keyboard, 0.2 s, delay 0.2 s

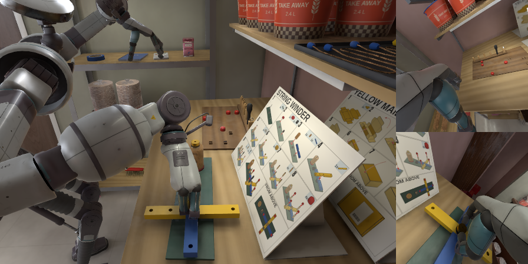R -32 453 442, 1 100 0, 16 0 -99, 13, tips 24 34 133, 27 80 135, 9 55 87. L -249 203 1147, 0 100 0, -91 0 -41, 119, tips 21 14 152, 30 -130 154, 6 -130 154. Camera 1406, -1 47 88, 100 2 0

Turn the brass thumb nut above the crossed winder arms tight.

R> x4 thumb -9 4 0 index 7 -5 0
